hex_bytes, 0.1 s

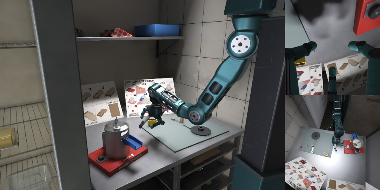R 12 497 1058, -50 81 29, -86 -51 -6, 80, tips 0 -49 152, 43 25 152, -42 24 152. Base. Camera 601, 0 29 96, 100 1 0

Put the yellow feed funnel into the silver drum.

77F7AD8098488A960374C800800800800800800800800800800800800
